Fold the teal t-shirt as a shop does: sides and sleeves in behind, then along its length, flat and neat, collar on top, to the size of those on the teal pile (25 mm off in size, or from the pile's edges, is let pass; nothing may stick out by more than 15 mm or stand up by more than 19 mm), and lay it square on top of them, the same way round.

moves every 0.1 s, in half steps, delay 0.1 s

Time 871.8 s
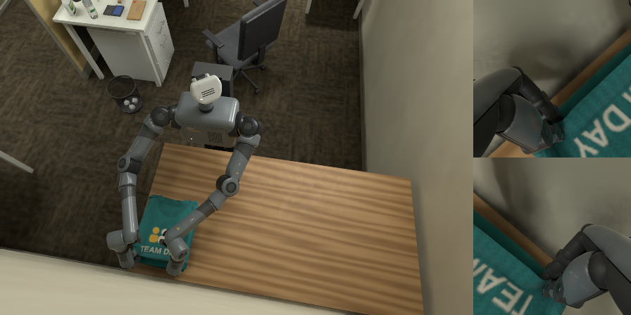C566 R374870277509597524498524403000t514538624i524551625m506551626r487547621e366819379 L423869270499597526531476592001t516466624i524448625m506448626r487452621e485813353

L498500493
hold
R498500499 L501500498499500497500
hold
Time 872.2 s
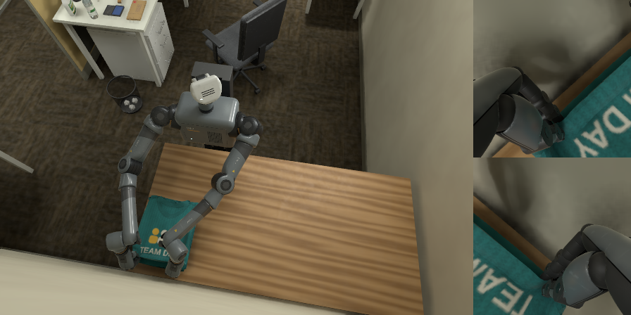C566 R374870276509597524498524403000t514538624i524551625m506551626r487547621e367818378 L423869269499597526531476592001t516466624i524448625m506448626r487452621e481810354

hold
hold
L500500500
hold
hold
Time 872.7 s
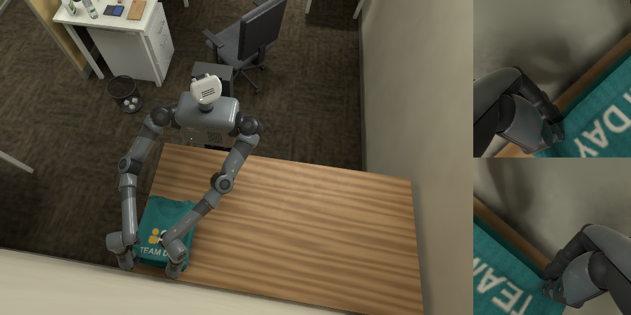C566 R374870276509597524498524403000t514538624i524551625m506551626r487547621e367818378 L423869268500597526530476592001t516466624i524448625m506448626r487452621e480809354

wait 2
Rt506532485i499482492m500488494r500502500 Lt505467485i498519491m500512493r500498500
R500500500498500499500t504515493i500497498m500501497r499511501 L500500500499500502500t502483494i500503498m500500497r499492500
Rt502492499i501514500m500515500r498520501 L500500500497500501500t501504499i501487500m500485500r498482501
R501498498496500501500t502482500i502520500m500518500r498521500 L501500498495500502500t501514500i502481500m500483500r498479501
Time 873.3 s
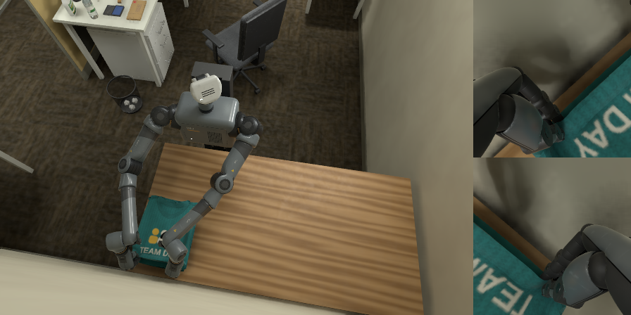C566 R374870276509597523498524403000t515538624i524552625m506552626r487551621e367818378 L423869268499597525531476592002t516465624i524447626m506447626r487450621e480809354

R501498498494500500500t502479501i502518500m500514499 L501498498495500502500t500517500i502482499m500486498r499487500
R501498498494500500500t501487501i501511500m500510499r499507499 L501498498495500502500t500512500i501489499m500491499r499491499
R499496497494502500500t500496500m500505499 L498498499493500502500t500504500i500497499
R499496497493502502500t500501500 L499496497493500502500m500498500
